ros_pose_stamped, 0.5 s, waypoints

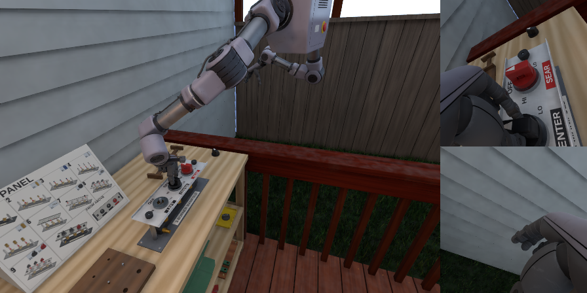R 399 -330 286, 0 0 -100, 100 0 0, 96, tips 15 -12 123, 26 105 124, 5 106 125, -16 106 122, -40 102 103. L 203 630 147, 0 0 -100, -61 79 0, 4, tips 12 -33 124, 21 -58 126, 5 -45 63, -12 -43 56, -28 -40 51. Base. Camera -384 1082 686, 53 -69 -49, -80 -59 -4
right_pose: {position: {x: 0.3992, y: -0.3305, z: 0.2856}, orientation: {x: -0.706, y: -0.708, z: 0.002, w: 0.002}}
right_gripper: {position: 0.0960}
right_thumb: {thumb_x: 0.0150, thumb_y: -0.0121, thumb_z: 0.1231}
right_index: {index_x: 0.0259, index_y: 0.1054, index_z: 0.1244}
right_middle: {middle_x: 0.0050, middle_y: 0.1063, middle_z: 0.1253}
right_ring: {ring_x: -0.0161, ring_y: 0.1062, ring_z: 0.1217}
right_little: {little_x: -0.0397, little_y: 0.1020, little_z: 0.1032}
left_pose: {position: {x: 0.2026, y: 0.6305, z: 0.1473}, orientation: {x: 0.322, y: -0.947, z: 0.000, w: 0.001}}
left_gripper: {position: 0.0037}
left_thumb: {thumb_x: 0.0120, thumb_y: -0.0327, thumb_z: 0.1240}
left_index: {index_x: 0.0214, index_y: -0.0582, index_z: 0.1257}
left_middle: {middle_x: 0.0050, middle_y: -0.0447, middle_z: 0.0625}
left_ring: {ring_x: -0.0118, ring_y: -0.0431, ring_z: 0.0560}
left_little: {little_x: -0.0278, little_y: -0.0403, little_z: 0.0511}
base: {forward: 0.0000, left: 0.0000, turn_left: 0.000}

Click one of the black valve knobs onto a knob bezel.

right_pose: {position: {x: 0.3993, y: -0.3300, z: 0.2853}, orientation: {x: -0.706, y: -0.708, z: 0.001, w: 0.002}}
right_thumb: {thumb_x: 0.0150, thumb_y: -0.0120, thumb_z: 0.1231}
left_pose: {position: {x: 0.2029, y: 0.6313, z: 0.1507}, orientation: {x: 0.322, y: -0.947, z: 0.000, w: 0.001}}
left_gripper: {position: 0.0061}
left_thumb: {thumb_x: 0.0120, thumb_y: -0.0315, thumb_z: 0.1241}
left_index: {index_x: 0.0214, index_y: -0.0592, index_z: 0.1257}
left_ring: {ring_x: -0.0117, ring_y: -0.0432, ring_z: 0.0560}
left_little: {little_x: -0.0275, little_y: -0.0400, little_z: 0.0511}
base: {forward: 0.0000, left: -0.0001, turn_left: 0.000}
